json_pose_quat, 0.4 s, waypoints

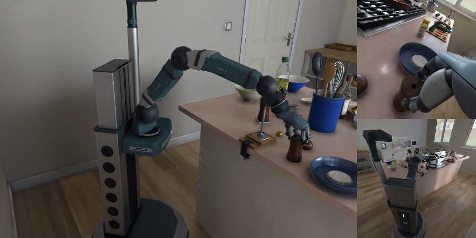R 708 -201 85, 21 23 -95, 74 -67 0, 27, tips 15 17 124, 15 74 125, 6 44 72. Base. Camera 457 -1208 578, -18 90 -41, 98 20 2
{"arm": {"position": [0.708, -0.201, 0.085], "rotation": [0.065, -0.903, -0.400, -0.144], "gripper": 0.027, "thumb": [0.015, 0.017, 0.124], "index": [0.015, 0.074, 0.125], "middle": [0.006, 0.044, 0.072]}, "base": [0.000, 0.000, 0.000]}

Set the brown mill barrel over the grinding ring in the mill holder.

{"arm": {"position": [0.706, -0.198, 0.118], "rotation": [0.065, -0.901, -0.404, -0.143], "gripper": 0.011, "thumb": [0.017, 0.040, 0.119], "index": [0.018, 0.052, 0.120], "middle": [0.006, 0.044, 0.068]}}
